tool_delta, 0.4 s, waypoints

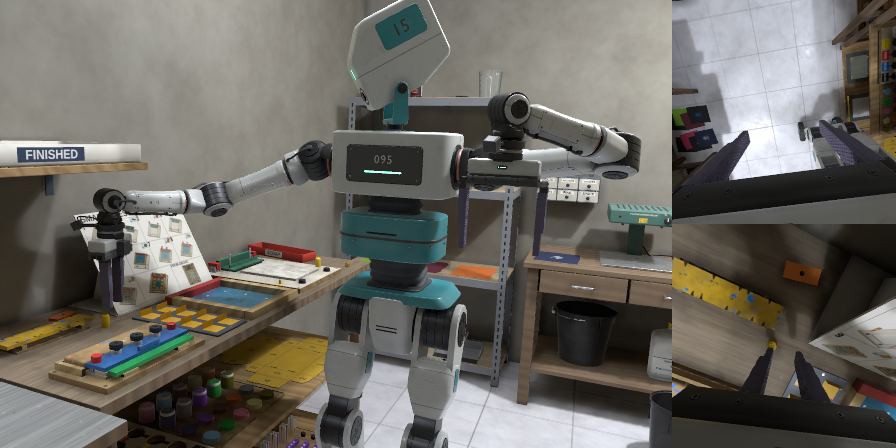R -564 431 1383, 0 100 0, 16 0 99, 40. L 321 197 1055, 0 100 0, -91 0 42, 128. Base. Camera 1275, 0 15 99, 100 -3 0

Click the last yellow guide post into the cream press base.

R500501500500500500500 L499500499500500500500 B525500499
